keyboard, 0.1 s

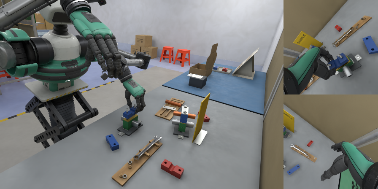R -100 124 435, 0 100 0, 82 0 -58, 96, tips 15 -12 123, 21 106 124, 4 106 125, -13 107 122, -28 104 102. L -12 386 679, 5 100 7, -80 0 61, 24, tips 15 -26 124, 23 -65 125, 6 -65 125, -10 -43 56, -22 -42 51. Base. Camera 483, 2 42 91, 100 -6 0

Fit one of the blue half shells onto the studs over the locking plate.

L> f4 k1 j1 x15
